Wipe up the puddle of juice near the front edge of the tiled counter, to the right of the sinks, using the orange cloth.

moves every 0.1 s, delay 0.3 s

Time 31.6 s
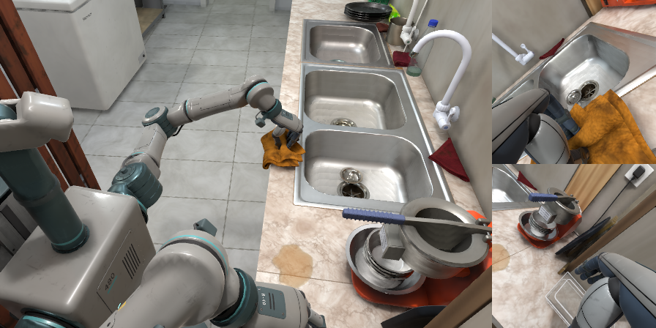C544 R509626293500600500600500503093t515490622i521603619m504605623r487605619l472602598e424604235 L533675447500600500400500503009t514478621i521455618m505453623r487452620l473450606e430661459

L501500500499501500500t505464486
L501490499499503500500
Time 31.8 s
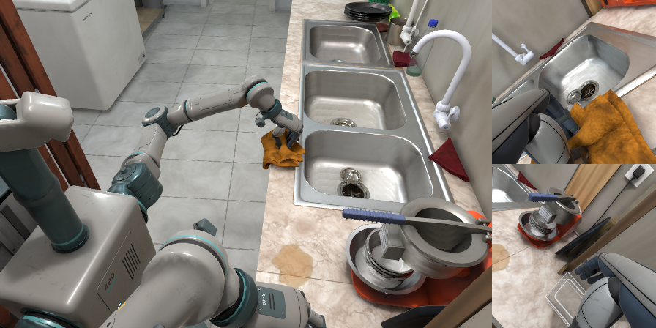C544 R509626293500600500600500503093t515490622i521603619m504605623r487605619l472602598e424604235 L533675447500600500400500503009t514477621i521455618m505453623r487452620l473450606e430661459

L502479495500504499500
L502467488500506499500
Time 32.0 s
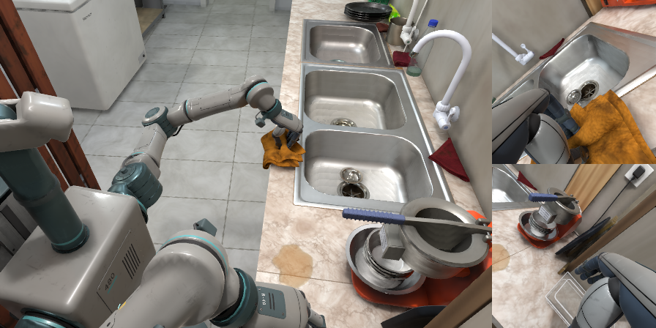C544 R509626293500600500600500503093t515490622i521603619m504605623r487605619l472602598e424604235 L533675447500600500400500503009t514477621i521454618m505453623r487452620l473450606e430661459

L502462479500509500500
L502471472500512500500
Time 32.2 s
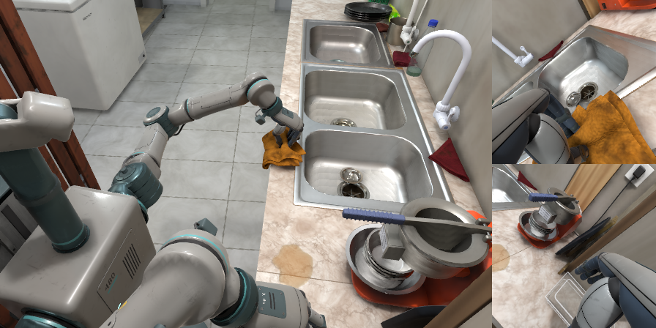C544 R509626293500600500600500503093t515490622i521603619m504605623r487605619l472602598e424605235 L533672446500600499400500505008t515476621i521453619m505452623r487452620l473450606e431661459

L502484467500514500500
L502493460500514500500
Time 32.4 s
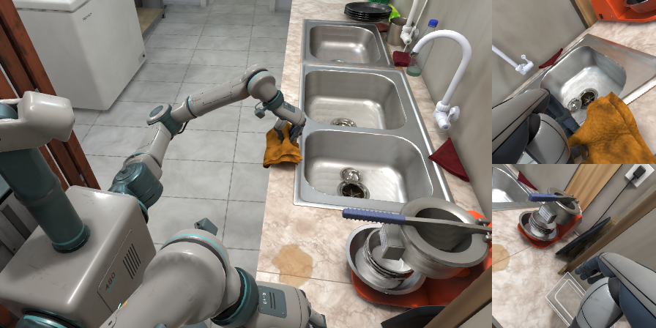C544 R509626293500600500600500503093t515490622i521603619m504605623r487605619l472602598e424604235 L534664443500600500401500511008t515475621i521453619m505452623r487452620l473450606e434659459

L501499453500514500500
L501501451500514500500
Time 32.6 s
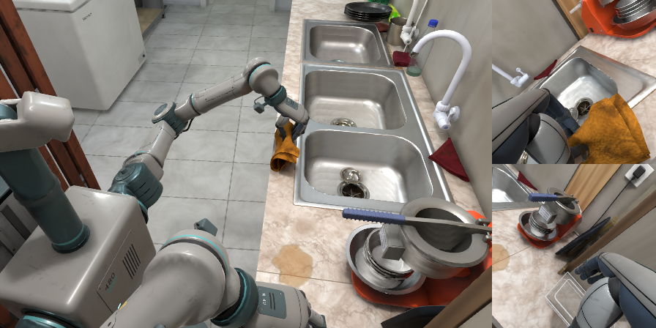C544 R509626293500600500600500503093t515490622i521603619m504605623r487605619l472602598e424604235 L534659436500600500402500520008t515475621i521453619m505452623r487452620l473450606e439657458

L502501452500514500500
L502501452500514500500
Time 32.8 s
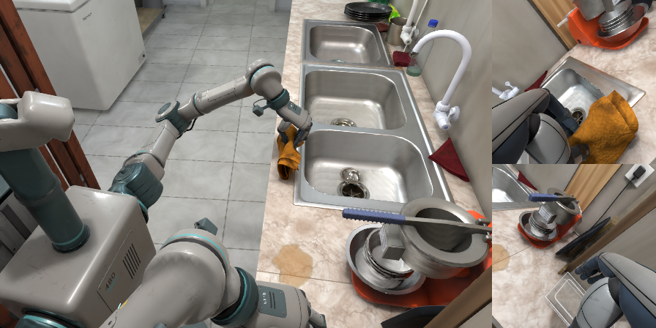C544 R509626293500600500600500503093t515490622i521603619m504605623r487605619l472602598e424604235 L534658427500600500405500531008t516475621i521452619m505452623r487452620l473450606e442656458

L502501452500514500500
L501500452499514500500
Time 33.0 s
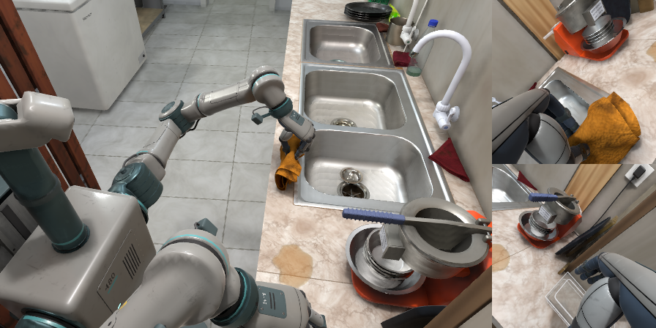C544 R509626293500600500600500503093t515490622i521603619m504605623r487605619l472602598e424604235 L535658416500600500409500541008t517475621i521452619m505452623r487452620l473450606e445655457

L501500451499514500500
L502501452500514500500
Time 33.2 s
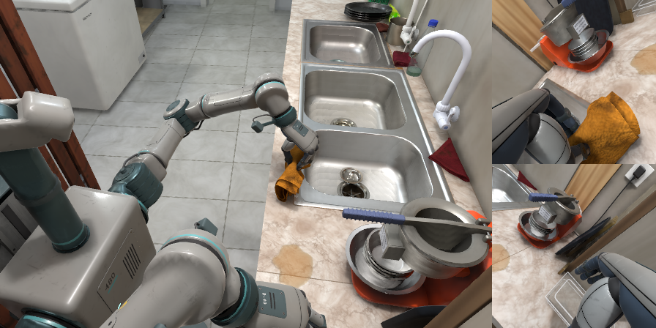C544 R509626293500600500600500503093t515490622i521603619m504605623r487605619l472602598e424604235 L535658405500600500414500550008t517475621i521452619m505452623r487452620l473450606e449653456

L502503454500514500500
L501507458499514500500
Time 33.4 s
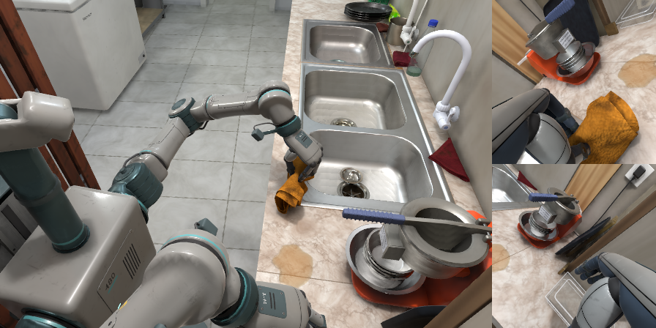C544 R509626293500600500600500503093t515490622i521603619m504605623r487605619l472602598e424604235 L536658394500600500420500559008t518475621i521452619m505452623r487452620l473450606e454650455

L500513463499513500500m500511494e519500490
L499522465499511499500
